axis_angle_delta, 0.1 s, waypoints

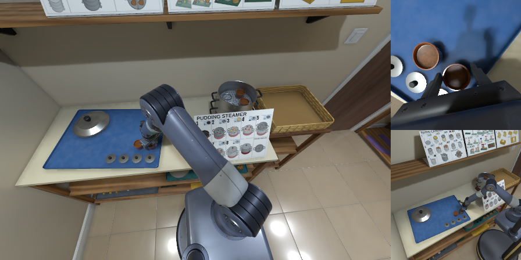R 492 376 812, 21 21 -96, 71 -70 0, 70. Base. Head -6 54. Camera 14 148 1592, 58 -6 -81, -10 -99 0

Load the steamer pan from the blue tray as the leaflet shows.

position: 0.0 0.0 -0.3; rotation: 0.30 -0.18 -0.94 0.5
base: 0.0 0.0 0.0
head: 0.8 0.0
